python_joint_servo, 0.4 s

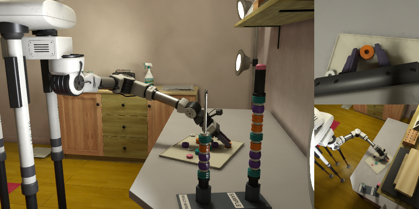R joints -63 83 106 86 117 28 -27, 917 154 31, 72 -16 -67, -21 -98 0, 40. Torso joints 672. Base. Camera 583 -1172 499, 0 98 -21, 100 -1 -1
arm.servo_j([-1.106, 1.448, 1.856, 1.509, 2.035, 0.487, -0.468])
arm.gripper.move(0.040)
torso.move(0.672)
base.move(0.000, 0.000, 0.000)

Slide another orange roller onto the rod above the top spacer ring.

arm.servo_j([-1.104, 1.441, 1.859, 1.504, 2.041, 0.483, -0.467])
arm.gripper.move(0.000)
